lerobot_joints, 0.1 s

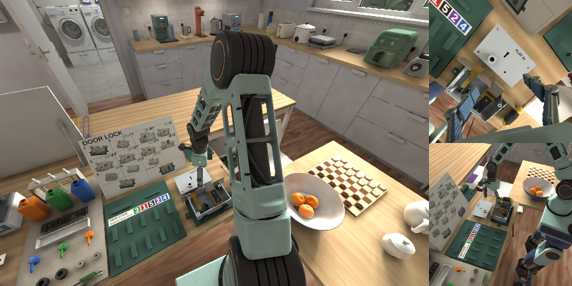R joints 15 39 14 114 -17 30 -55, 470 -22 97, -1 1 -100, 92 -40 -1, 114. Torso joints 430. Base. Camera -3 104 771, 67 -27 -69, -37 -93 0
{"j1.pos": 15.1, "j2.pos": 38.7, "j3.pos": 14.5, "j4.pos": 113.9, "j5.pos": -17.3, "j6.pos": 30.2, "j7.pos": -55.3, "grip.pos": 83, "t1.pos": 430.4, "forward.pos": 0.0, "left.pos": 0.0, "turn_left.pos": 0.0}

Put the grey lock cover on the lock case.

{"j1.pos": 17.4, "j2.pos": 42.4, "j3.pos": 19.4, "j4.pos": 108.2, "j5.pos": -22.9, "j6.pos": 33.4, "j7.pos": -67.6, "grip.pos": 88, "t1.pos": 430.2, "forward.pos": -0.1, "left.pos": 0.0, "turn_left.pos": 0.0}
